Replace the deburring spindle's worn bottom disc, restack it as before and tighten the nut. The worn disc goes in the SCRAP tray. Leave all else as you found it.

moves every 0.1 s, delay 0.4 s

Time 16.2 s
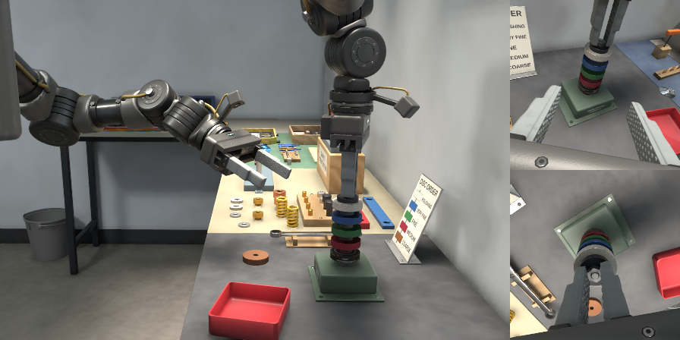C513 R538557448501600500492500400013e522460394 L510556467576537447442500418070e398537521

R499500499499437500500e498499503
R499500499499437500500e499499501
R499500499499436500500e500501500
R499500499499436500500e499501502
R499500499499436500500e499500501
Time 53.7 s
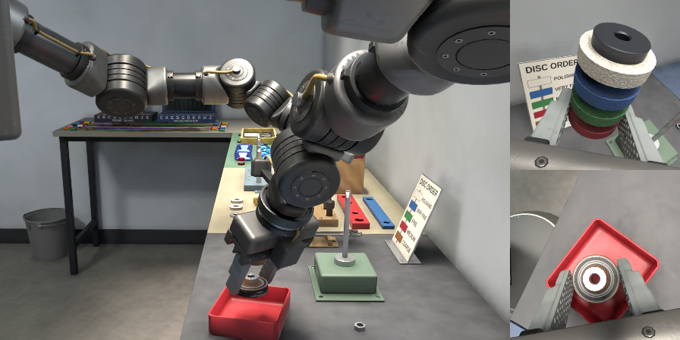C513 R499583419471587540581500559046e539492340 L549549484576538447442500418046e434520514

R500511500500499500510
R500506500500500500506
hold
hold
hold
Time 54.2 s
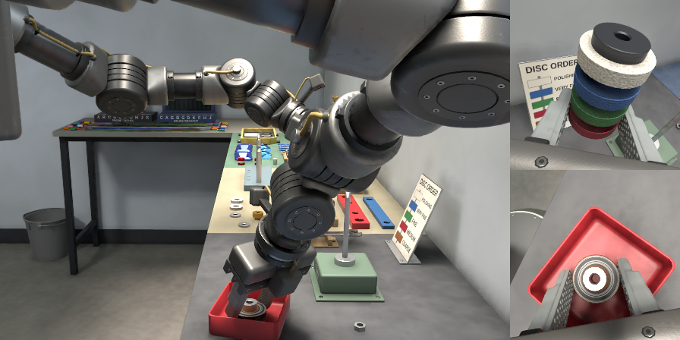C513 R498593419470587540581500559047e537499341 L549549484576538447442500418046e434520514

hold
R500489500
R500479500
R500470503
R500469507500502500500e504479504
R501477518500506500500e503484512
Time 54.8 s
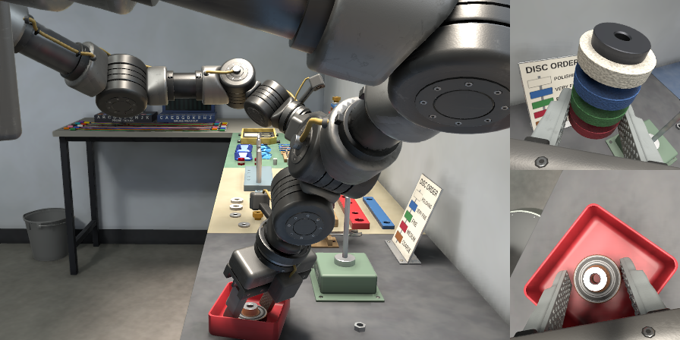C513 R498593419470587540581500559052e537499341 L549549484576538447442500418046e434520514

R501489529500511500500e500495522
R501498542500515500500e497504533
R501500550500518500514
R501501555500520500500
R502502555501520499500
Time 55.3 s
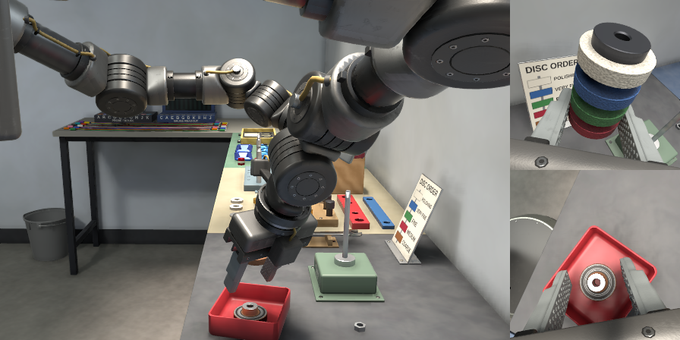C513 R499581423473587542584500555052e539491345 L549549484576538447442500418046e434520514

R503502554501520499500
R502502553500520500500
R502501551500519500500
R502501548500518499500
R502501538500515499500
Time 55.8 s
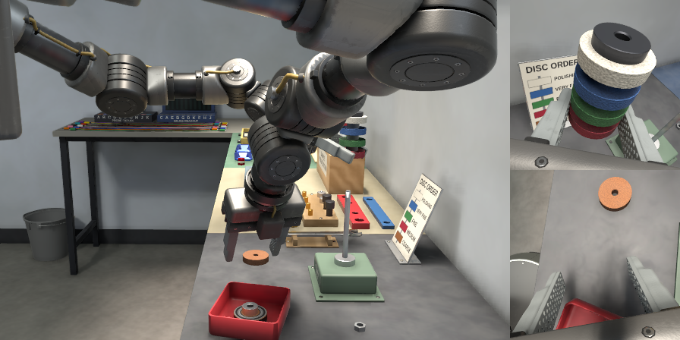C513 R500581449487587548597500526066e534496367 L549549484576538447442500418046e434520514

R501500527500510500500
R501500512501505500500
R500499504
hold
hold
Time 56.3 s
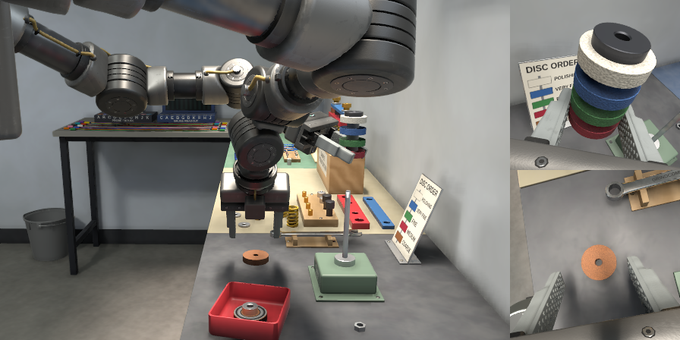C513 R501582472502587549600500496066e525499386 L549549484576537447442500418046e434520514

R500500500
R500505500
R501513500
R501520499499500499500
R501524499
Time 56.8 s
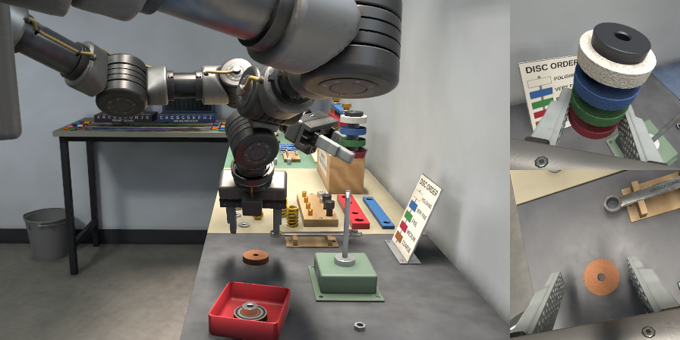C513 R501582474503586550600500494066e525499386 L549549484576537447442500418046e434520514

R500523500
R500518499
R500511499
hold
hold
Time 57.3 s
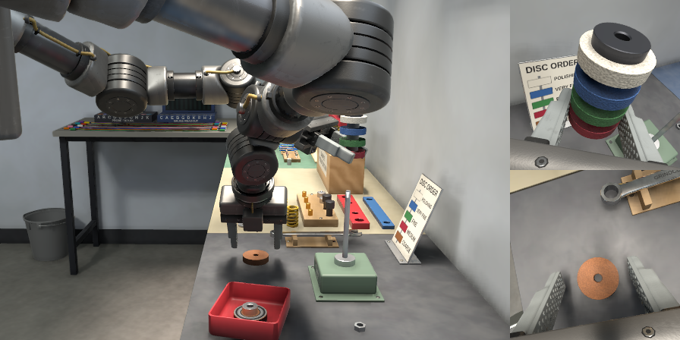C513 R502591474504587549600499494066e523505387 L549549484576538447442500418046e434520514

hold
R500500500500500500460
R500500500500500500460
R500500500500500500460
R499499500500500500460
R500499500500500500490
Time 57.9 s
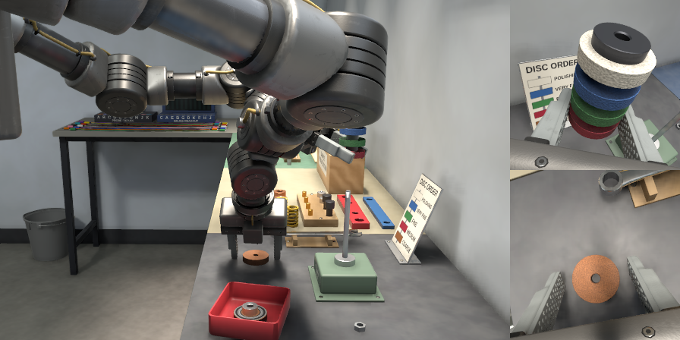C513 R502594474504587549600499494066e522507387 L549549484576537447442500418046e434520514

R500499500500500500490
R500500499500500500490
hold
hold
hold
hold
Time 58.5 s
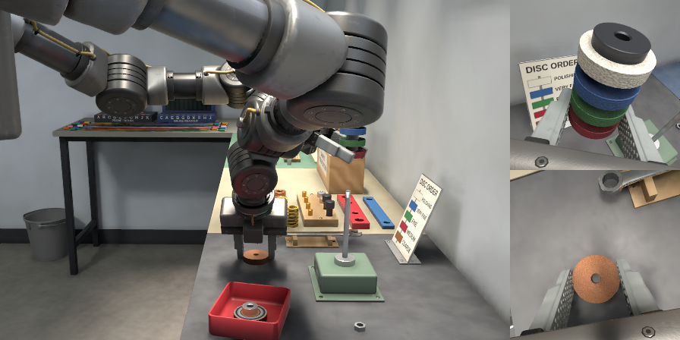C513 R502594474504587549600499494045e522507387 L549549484576538447442500418046e434520514

hold
R500490500e503491501
R501479500e506484500
R505466497e511476496
R511459492e515471490
R520455486e519467482
R529455481e521466474
R533457478e520467470
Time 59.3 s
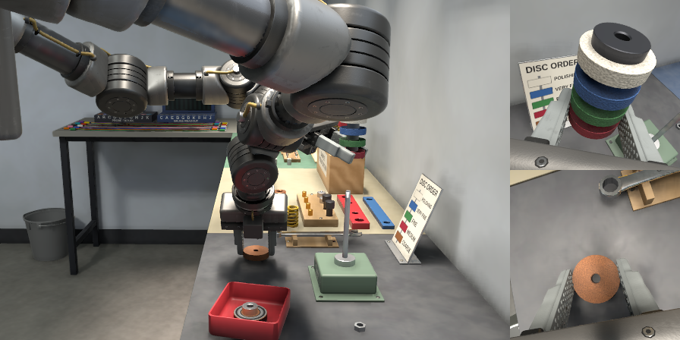C513 R502589473504587550600499494045e524502386 L549549484576537447442500418046e434520514

R535457478e518466469
R534457478
R533459478
R532464478
R531472479
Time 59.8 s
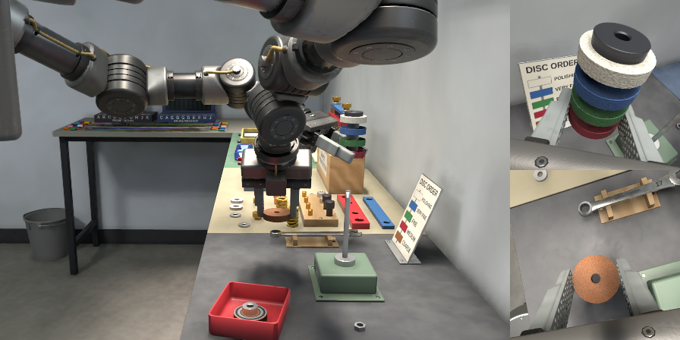C513 R514567465504587550600499494045e534485374 L549549484576537447442500418046e434520514

R529484481
R527495483
R520506487
R513510492
R505508496
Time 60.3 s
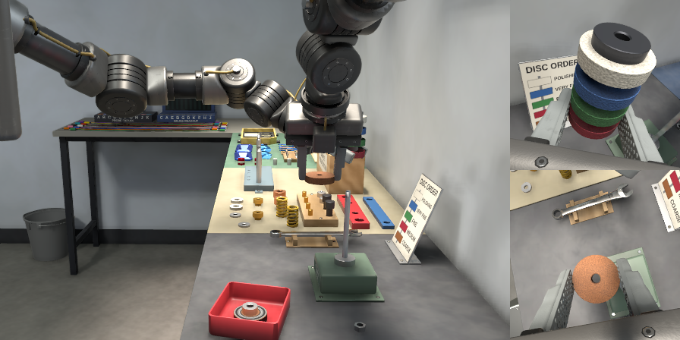C513 R530550454504587550600499494045e538474360 L549549484576537447442500418046e434520514

hold
hold
hold
hold
R500503501
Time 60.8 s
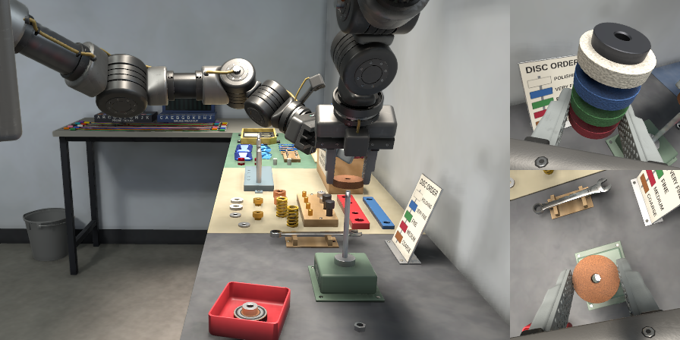C513 R538552449503587549600500494045e539476356 L549549484576538447442500418046e434520514

R500506501501501500500
R500509500
R500511499
R500513500
R499515500
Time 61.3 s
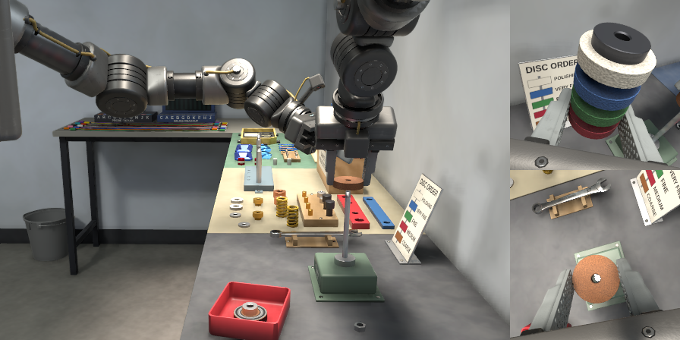C513 R538553450504587550600499493045e539477356 L549549484576538447442500418046e434520514

R499521500
R499529500
R500536500
R500537500
R499536500
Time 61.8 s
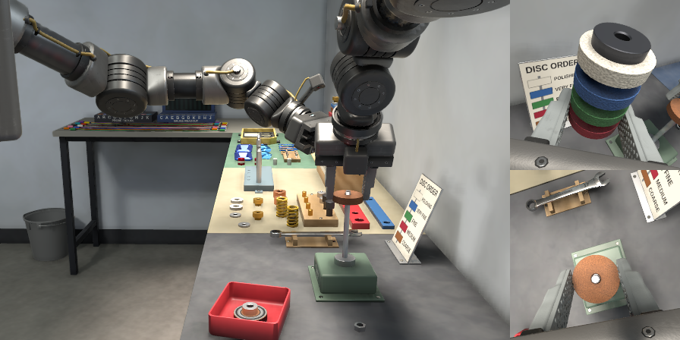C513 R538560450504587550600499493045e539482356 L549549484576538447442500418046e434520514

R499531500500500500500e496517505
R499523500
R500515500500500500518
R499508500
hold
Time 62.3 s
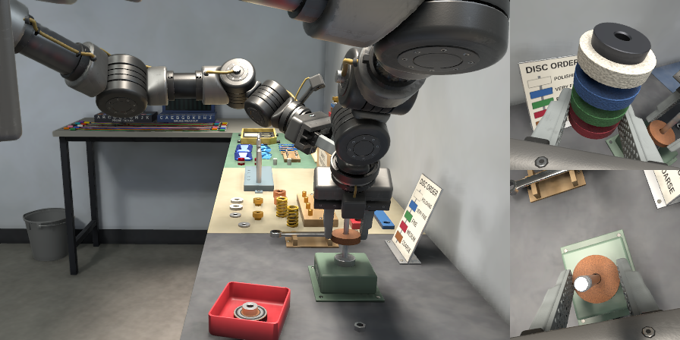C513 R538578450504587550600500493045e537493358 L549549484576538447442500418046e434520514

hold
hold
hold
hold
hold
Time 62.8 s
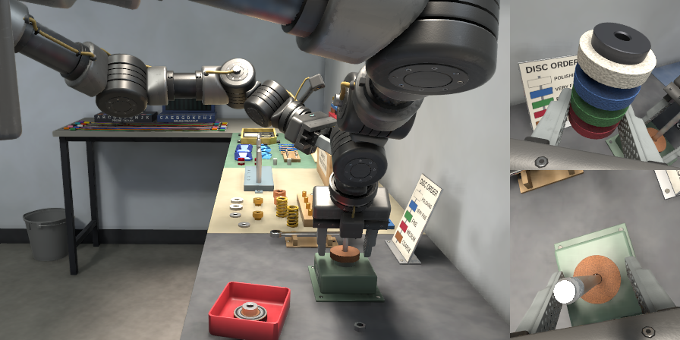C513 R538582450504587550600500493063e536495359 L549549484576538447442500418046e434520514

R500497491
R499494482
R497491473500499500500
R492490470500497500500
R483493471500492500500
R472497475500486500500
R461499477500480500500
R454500477500476500477
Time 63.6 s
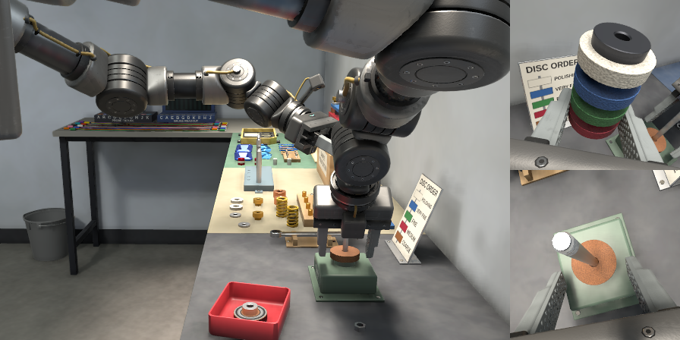C513 R537580442503587550600500494063e538493349 L549549484576537447442500418046e434520514

R450501475500474501500
R449502475499473501500e501496493
R453501476499475500500e501496497
R460500480500479500500e501496498
R469501484500484501500e500500499
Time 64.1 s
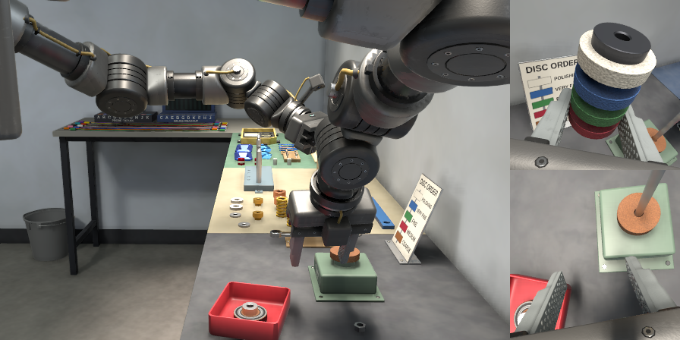C513 R520578430489586549597499523063e539492340 L549549484576537447442500418046e434520514

R479500489500489501500
R489501494
R496500498500498500500
hold
hold
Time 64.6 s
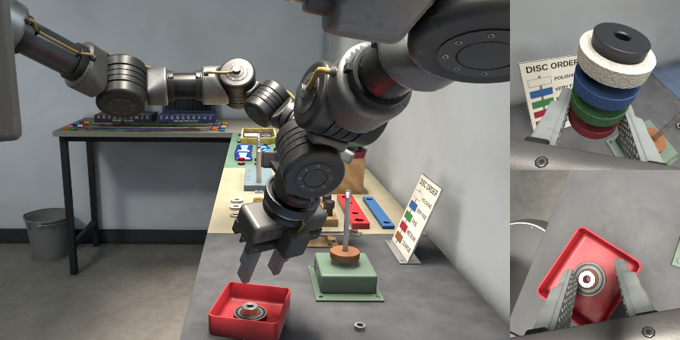C513 R500579420472586542583500556040e539491339 L549549484576537447442500418046e434520514

hold
R500508500
R500516500
R500522499
R501521500499500500500
R501518500
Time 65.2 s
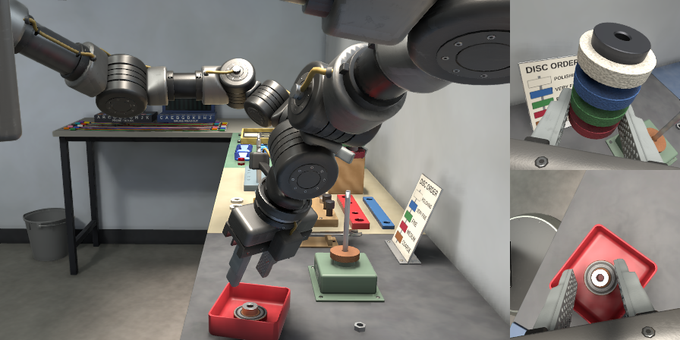C513 R498580419471586541581500559040e539492339 L549549484576538447442500418046e434520514

R500513500
R500507499
hold
R500500500
R500500500500500500460
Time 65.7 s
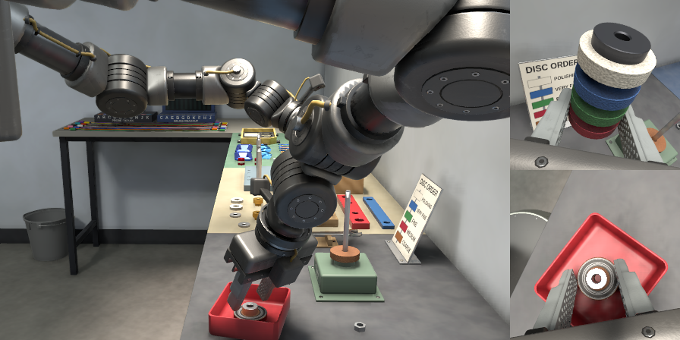C513 R499589419470587540581500559040e538498340 L549549484576538447442500418046e434521514

hold
hold
hold
hold
hold
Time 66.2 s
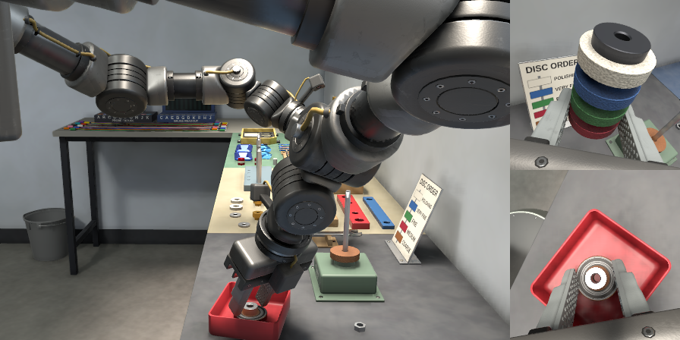C513 R499590419470587540581500559022e537498340 L549549484576538447442500418046e434521514

R499491500
R500481500
R501469501
R503462503500502500500
R509460508500506500500
R517462514500511500500e504472500
R526467522500517500500e503475505
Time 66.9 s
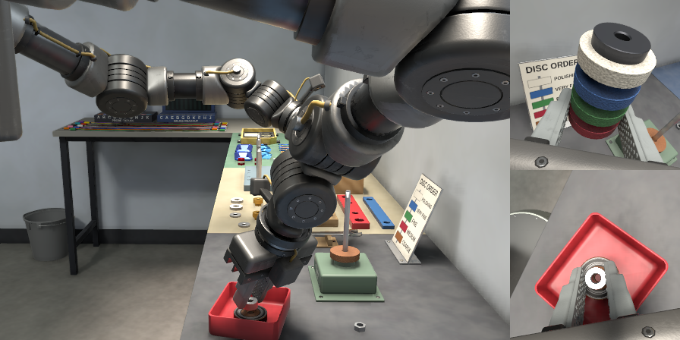C513 R499585419471587540581500559021e538494339 L549549484576538447442500418046e434521514

R533469527500521500500
R537470530500524500500
R537469530500524500500
R537470530500524499500
R536471529500523499500
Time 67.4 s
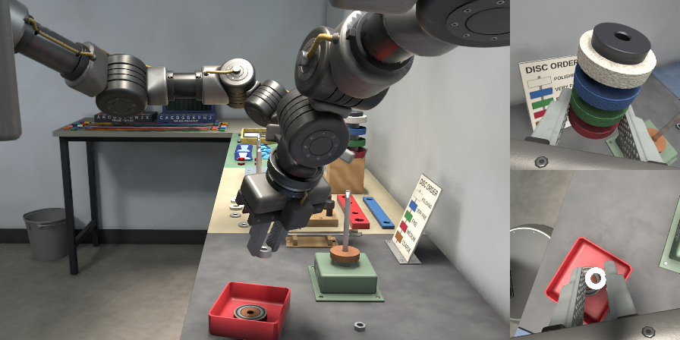C513 R507567425478587545590500543021e540482340 L549549484576538447442500418046e434520514

R535476527500520499500
R532482525500515500500e498487519
R528492522500509500500e498492518 Le500500500
R524499519
R516508512
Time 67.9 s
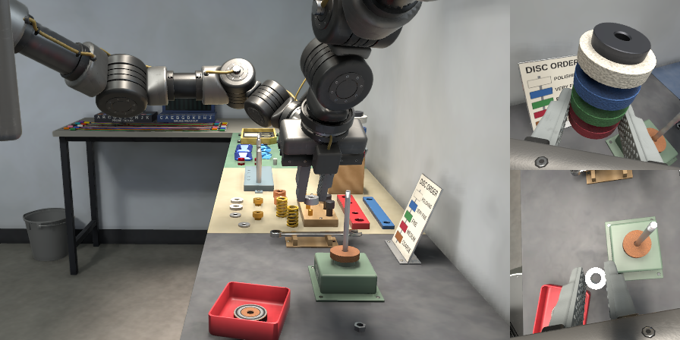C513 R525552440498587550600500504021e540473349 L549549484576538447442500418046e434520514

R510508507
R503508502
hold
hold
hold
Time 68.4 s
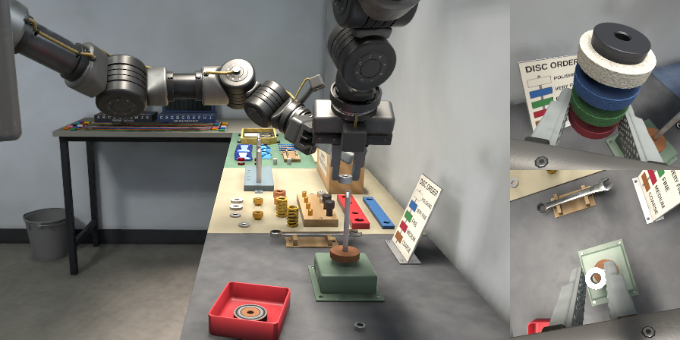C513 R537551449503587549600501493021e539473356 L549549484576537447442500418046e434520514

hold
R499503500
R499507500
R499511500501501500500
R500513500
R499520500500500500500
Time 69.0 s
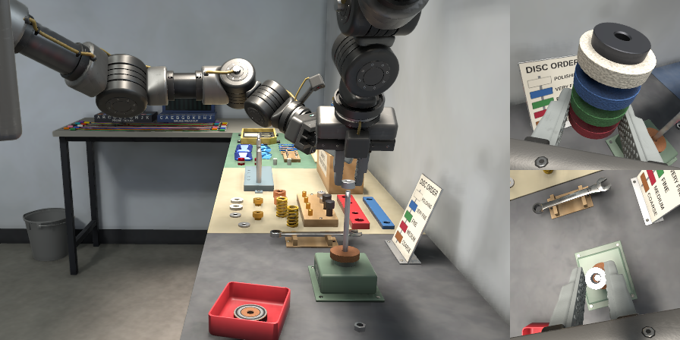C513 R538553450503587549600500494021e539474356 L549549484576538447442500418046e434520514

R500524500
R499532500
R499536500
R499537500
R499533500
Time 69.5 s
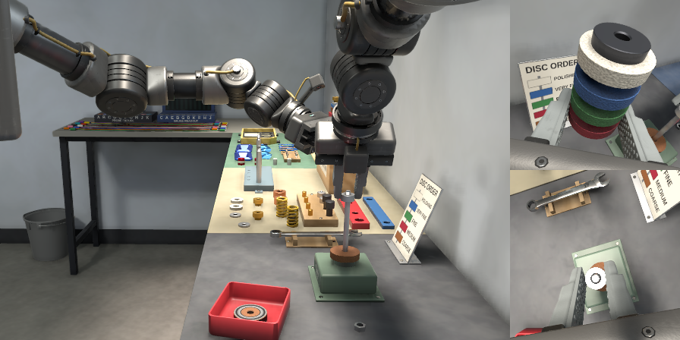C513 R538561450503587550600500493021e539479357 L549549484576538447442500418046e434520514

R499525500
R499517500500500499517
R499508500
R499503500500500500500
hold
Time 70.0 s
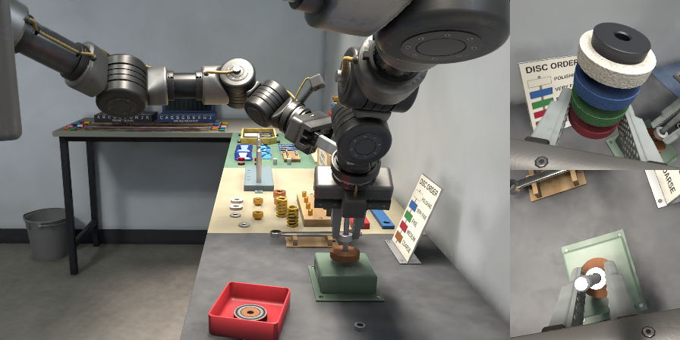C513 R538577450503587550600500493021e537490358 L549549484576538447442500418046e434520514

hold
hold
hold
R499496490 L498499494
R499493479 L497499486
R499492467498501500500 L495499476
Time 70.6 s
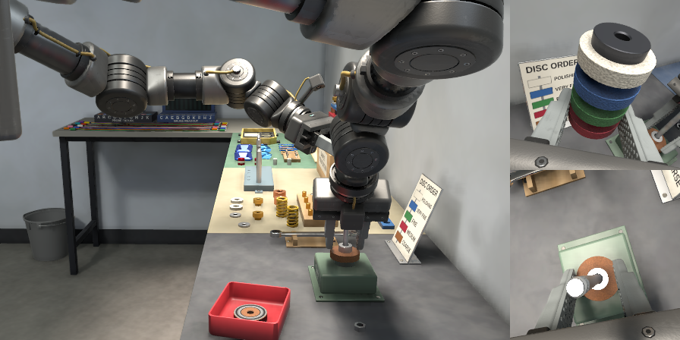C513 R538579450503587550600500493038e537492359 L549549484576538447442500418046e434520514

R499493461495502500500e505486477 L494499469
R499499461489504501500e503485491 L492500463
R500506465484506502500e501486506 L491500459
R500511468481507503500 L491500458
R501512469480508503496 L491501458
R501511469480507503500 L492500460
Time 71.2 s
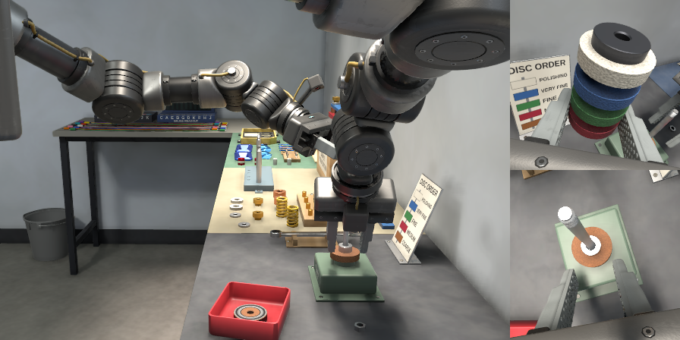C513 R537576436504589546600500491038e539487349 L547549474576538447443500418046e432526512

R500511469481507503500 L493501463
R500509473484506503500 L495502472
R500507479487505503500 L496506480
R500503488492503502500 L497509488
L498511494
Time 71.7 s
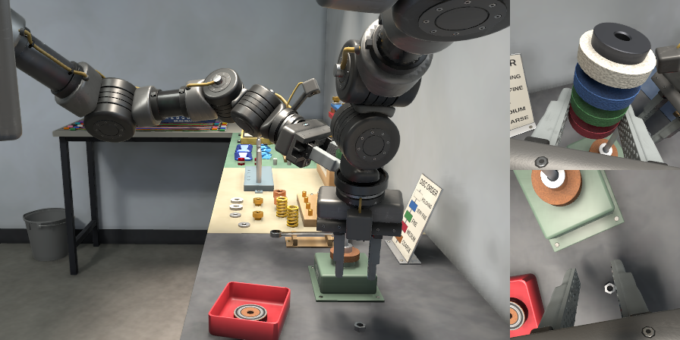C513 R537582420503599516598500479034e538483357 L543550454576538447443500418046e430533506

L499508499
hold
hold
hold
R500508499500501500500 L500502501
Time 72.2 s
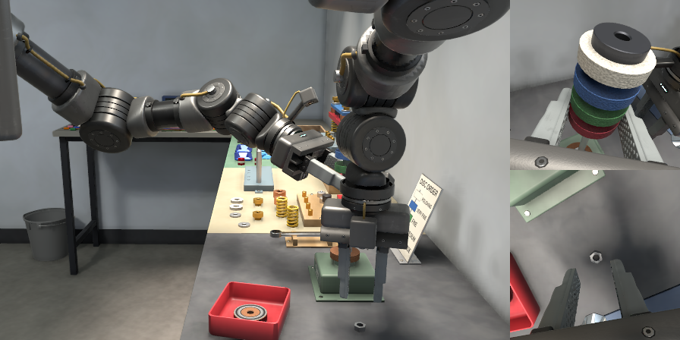C513 R537584413500600500596500474034e538483360 L541554446576538447442500418046e430537503

R500517499500502500500 L499506501
R500523499500503500500 L499510500
R501522500500503500500 L500512500
R500519499 L500515500
R500514499 L499518500
R500508500 L499524501501499500500
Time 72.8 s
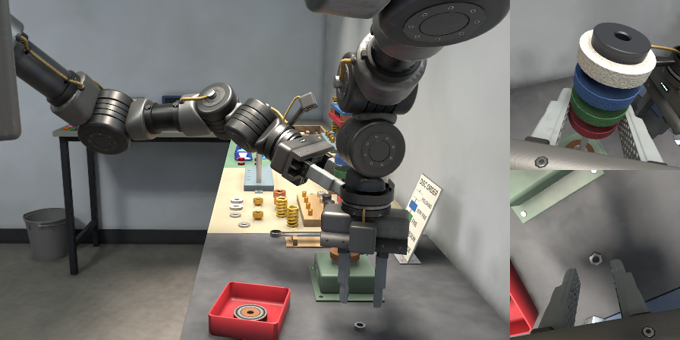C513 R537588413500600500596500472034e537487361 L541556446576538447442500418046e429538502

L500522501
L500521500e497509491
R499499500 L500521500
L500522500
L500522500
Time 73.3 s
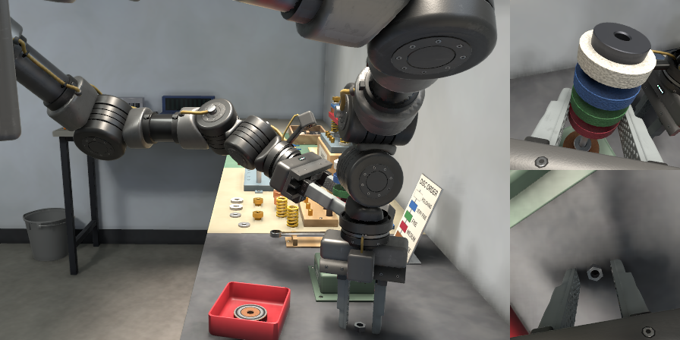C513 R538596413500600500595500470034e536492362 L541565446576537447443500418046e428541500

L499518500
L499513501
L500507500
hold
hold
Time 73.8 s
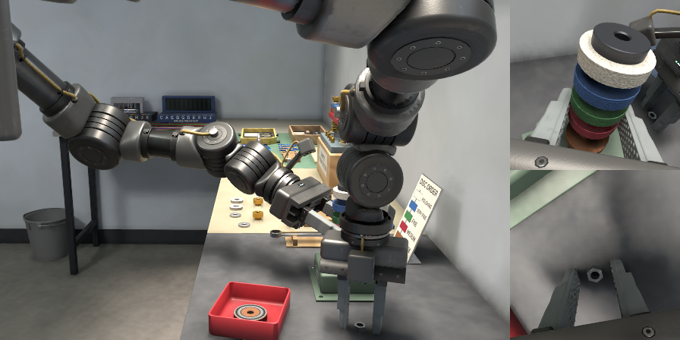C513 R538595413500600500595500470034e536492362 L541576446576537447443500418046e427544496

R500500500500500500466 L499500500500500500521
hold
hold
L500499500
hold
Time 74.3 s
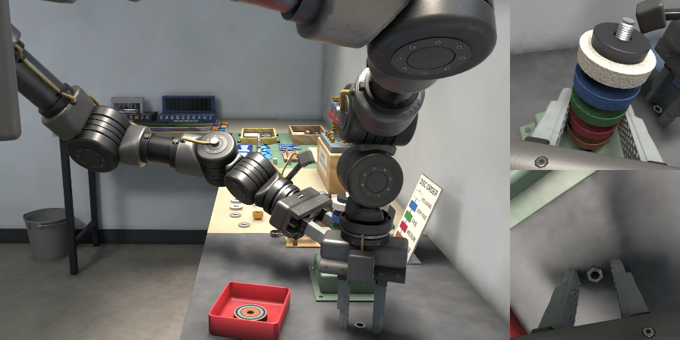C513 R538595413500600500595500470034e536492362 L541578446576537447443500418046e427544495

hold
L500500500
hold
hold
hold
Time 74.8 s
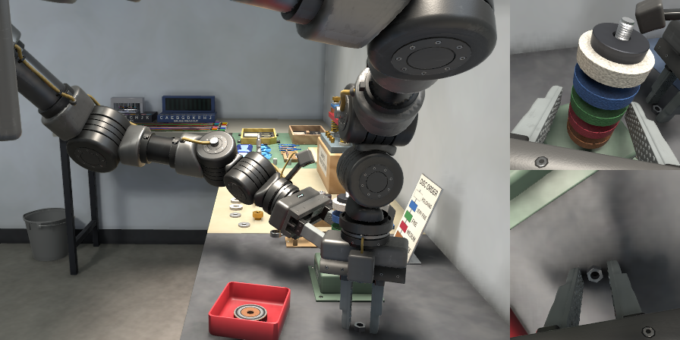C513 R538595413500600500595500470014e536492362 L541578446576537447443500418067e427544496

R500489500 L492498506
R500478501500499500500 L483496512
R500467505500493500500 L474495520
R498464510499483500500 L472495523501499501500
R500461518499471500500e498466516 L480499531503495505500
R500462524500461500500e496465521 L493503537504491508500
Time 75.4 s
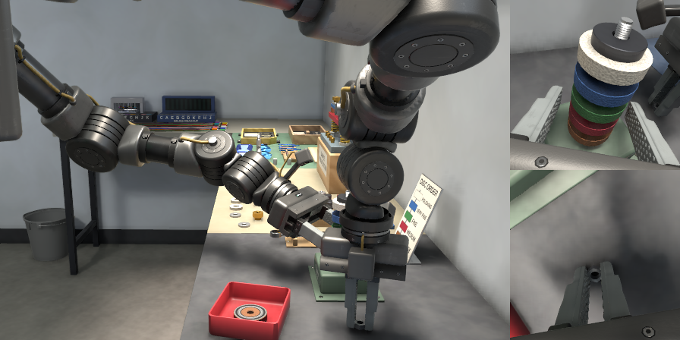C513 R538591413500600500595500470013e537489361 L538577449576537447443501418067e424545498

R500461528500454500500e493463525 L505508547507486513500e503489511
R500461529500452501500 L512511554508483517500
R500460529499451500500 L517514559509478522500
R500460529500452500500 L519514558508475525500
R500461528500453500500 L520514549507475526500
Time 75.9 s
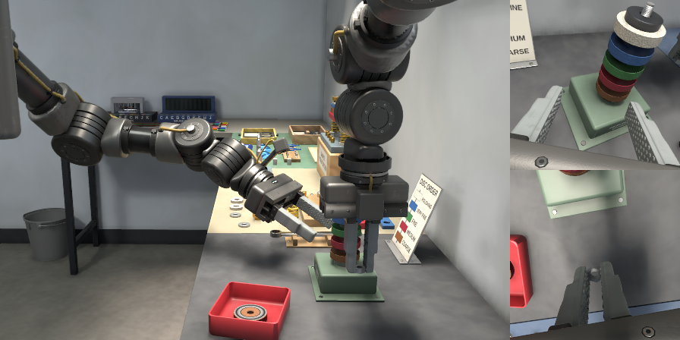C513 R538573422500600500598500521013e536473369 L531578465577548458453500412067e416542507

R500464527500456501500 L520513539505476525500
R500472526500464500500 L516510525503481520500
R500480527500473500500 L511506516501487515500
R499491526500485500500 L505503508500493508500
R499497525
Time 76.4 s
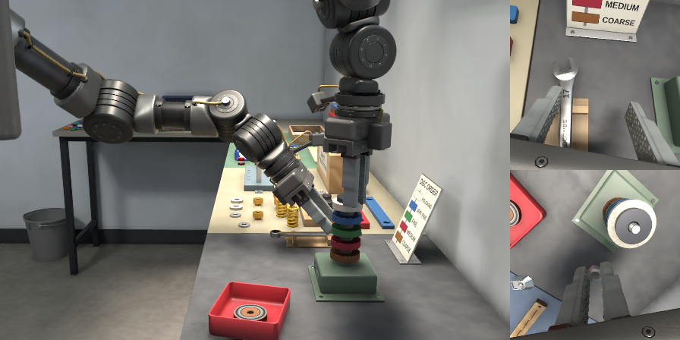C513 R538554436500600500552500586013e529457381 L540585491561579494490500400067e436529505

R499501516
R500500506500500499500
hold
hold
hold
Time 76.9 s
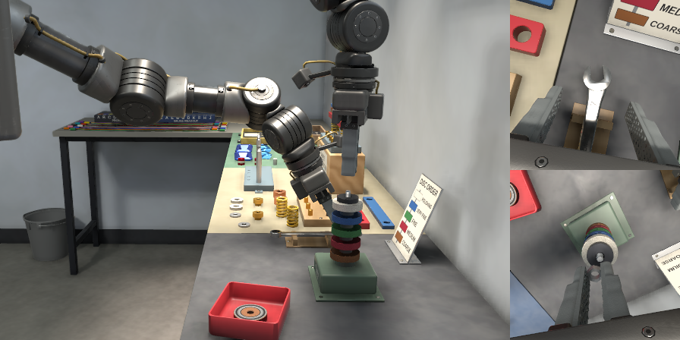C513 R537549448499600500528500596013e522454392 L543586495550587501503500400067e446522499

R500509500
R501516500
R501518500
R500513500
R500510500
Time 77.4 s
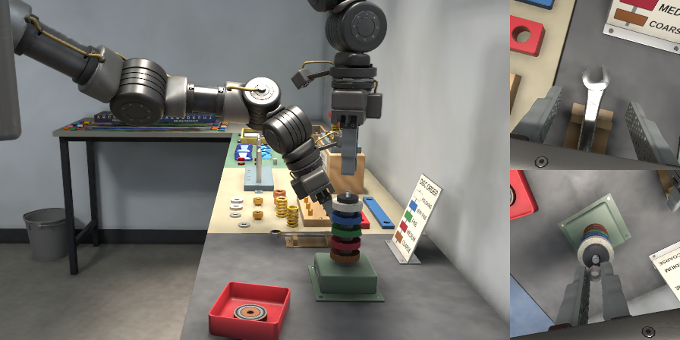C513 R538549448500600500528500596013e522455393 L543586495550587501503500400067e446522499

R499508500501504500500
R500505500501523500500
R500501500500545500500
R500501500500559500500
R500501500501563500500
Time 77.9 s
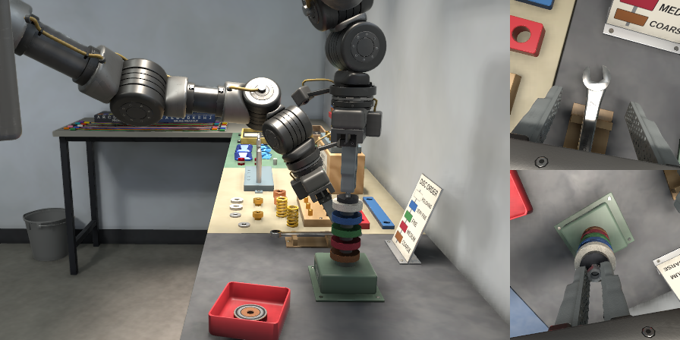C513 R538556448500600500530500595013e522460393 L543586495550587501503500400067e446522499

R500501500501563500500
R500501500500563500500e503509497
R500501500500562500500e502505498
R500501500500563500500e501502499
R500501500500563500500e501501499
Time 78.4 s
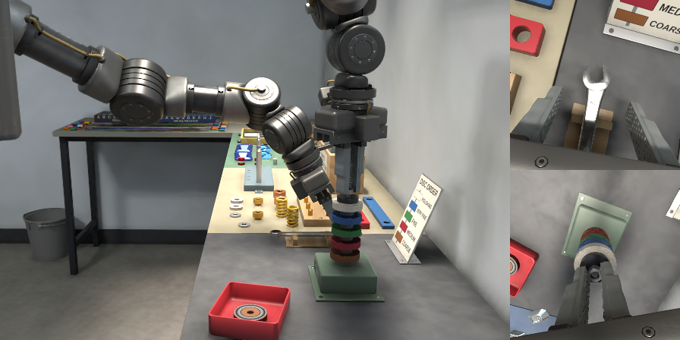C513 R538556448500600500594500534013e524466392 L543586495550587501503500400067e446522499

R500501500500562500500e500500500
R500501500500562500500e500501500
R500501500500562500500e500500500
R500501500500563500500e500500500
R500501500500562500500e500501500
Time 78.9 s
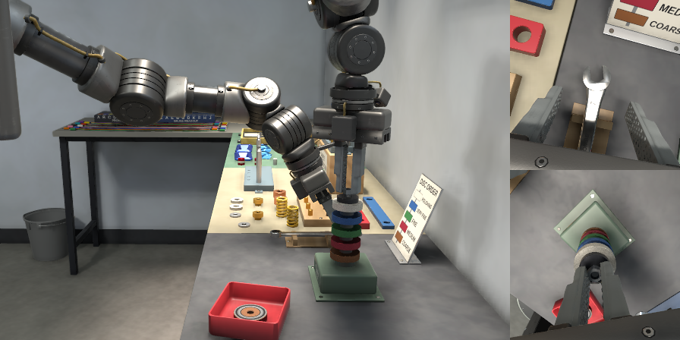C513 R538556448500600500575500434013e525467392 L543586495550587501502500400067e446522499

R500501500500562500500e500500500
R500501500500562500500e500501500
R500501500500563500500e500501500
R500501500500562500500e500501500
R500501500500562500500e500500500
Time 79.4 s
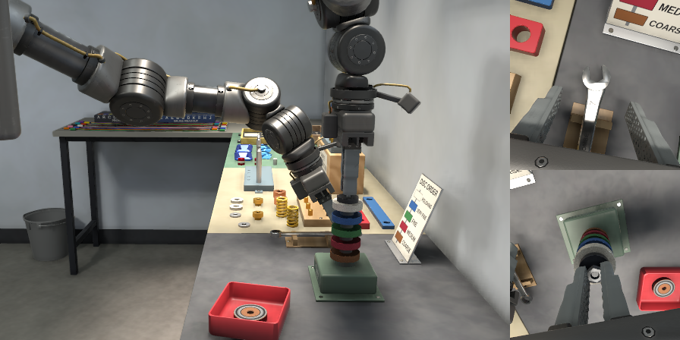C513 R538556448500600500479500402013e525467392 L543586495550587501502500400067e446522499

R500501500500561500500e500500500
R500501500500562500500e500501500
R500501500500562500500e500500500
R500501500500562500500e500500500
R500501500500562500500e500501500
